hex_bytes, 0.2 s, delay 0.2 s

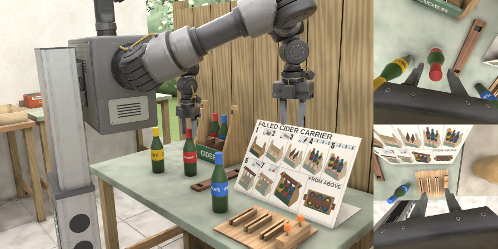R 310 252 1025, 1 100 -1, 79 -1 -62, 42. L -8 394 1479, 0 100 0, 67 0 -74, 58. Camera 592, -1 23 97, 100 5 0

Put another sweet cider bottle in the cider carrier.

8008008008008008009DC7FE801806800800800EF5
